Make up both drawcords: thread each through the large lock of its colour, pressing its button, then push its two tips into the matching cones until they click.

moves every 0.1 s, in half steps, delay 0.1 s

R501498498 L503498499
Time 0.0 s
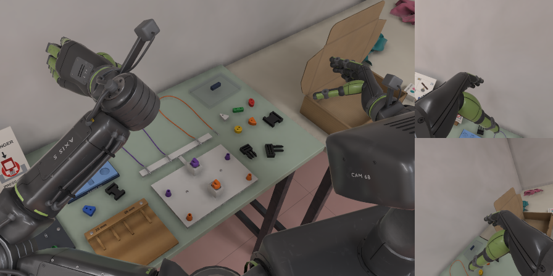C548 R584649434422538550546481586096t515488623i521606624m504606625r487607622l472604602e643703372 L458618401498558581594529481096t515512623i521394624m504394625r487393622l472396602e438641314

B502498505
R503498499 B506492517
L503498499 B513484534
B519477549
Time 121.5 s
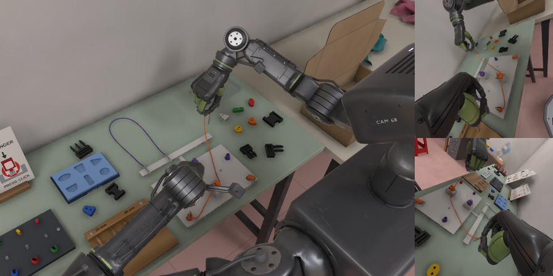C548 R519706455500600495429497430000t518539606i519551607m507545563r490543556l478541551e594674441 L508703386501600503494503400000t517463606i519445607m507456569r490459562l479460556e459664300

R503496432 L490498539499516497500m500500502r500500502l500500502
R503496434 L487504540499518497500i500498500m500500502r500500502l501500501
R505496433e517522492 L485508539499518497500
R515498435 L483508539499520497500m500500502r500501501
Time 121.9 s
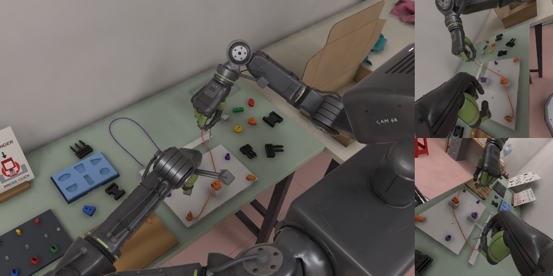C548 R519705440500600495429497430000t518539606i519551607m507545563r490543556l478541551e598681438 L506703395503600502481502402008t517469607i518437608m506456573r490459565l479461559e459664306

R527498438 L484508537501520498500m500501501r500501501
R534498441500500500500 L486508537500518500500
R541500446500502500500 L483508539498518499500
R546500455498510499500 L483508539499518497500
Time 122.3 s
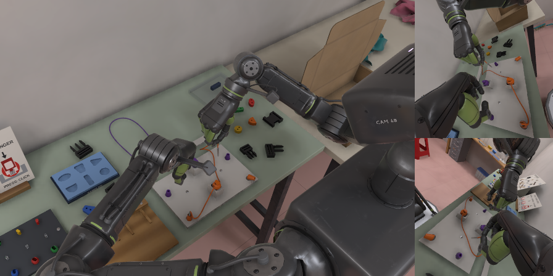C548 R526705425500600495428497430000t518539606i519551607m507545563r490543556l478541551e607688435 L501706405505600500466502406007t517469607i518437608m506457574r490460566l479461559e460664314

R545500461498520499500 L484508537499518497500
R542500473498528499500 L483508539499520497500
R535498485498532499500 L483508539499520497500
R530500491498534499500 L484508537498518499500t501499500
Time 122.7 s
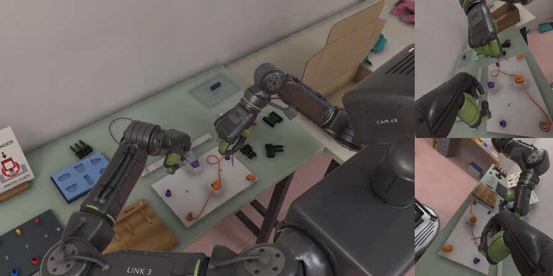C548 R535705419500600494416497446000t518539606i519551607m507545563r490543556l478541551e619693433 L497708413507600498452502412007t517469607i518437608m506457574r490460566l479461559e461665322

R527500494498536499500 L483508539500518500500
R526500496498536499500 L483508539501520498500t500499500
R523500497499536502500 L483508539499520497500
R523500497500534500500 L483508539498518499500
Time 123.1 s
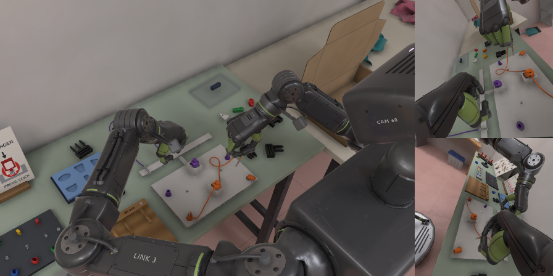C548 R541705419498600493404496471000t518539606i519551607m507545563r490543556l478541551e628695430 L493710422508600496440502420006t517468607i518437608m506457574r490460566l479461559e465666332

R523500497498534499500 L483508539498518499500
R522498499500534500500 L484508537499518497500
R522500499500534500500e524512480 L484508537501518498500
R520500498498532499500 L485508535501518498500
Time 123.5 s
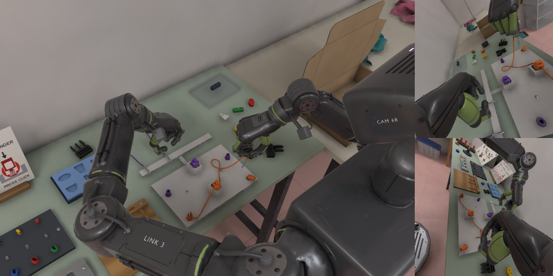C548 R546705419497600494400496497000t518539606i519551607m507545563r490543556l478541551e635697427 L490713431509599494429502429006t517468607i518437608m506457574r490460566l479461559e471665345

R519500497498528499500 L486506531500516500500
R514498497500522500500 L489504521500512500500
R510498498500514500500 L492502514500508500500
R506500496500506500500
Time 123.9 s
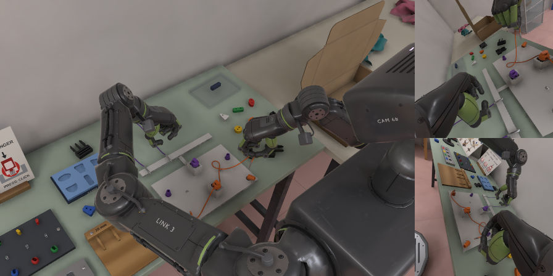C548 R548706418496600493401496513000t518539606i519551607m507545563r490543556l478541551e637698424 L487714436510599492423503436006t517468607i518437608m506457574r490460566l479461559e476664353

L500498500
R499498497
hold
hold
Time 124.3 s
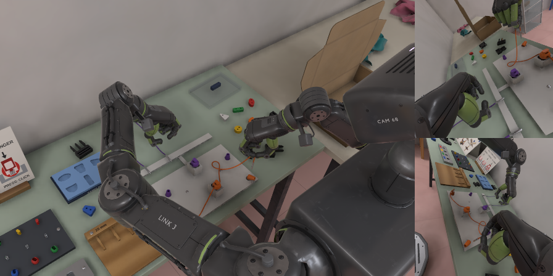C548 R549706418495600493401496514000t518539606i519551607m507545563r490543556l478541551e638699424 L487714436509599492423502437006t517468607i518437608m506457574r490460566l479461559e478663355

hold
L500498496
hold
R499498497 L500496496
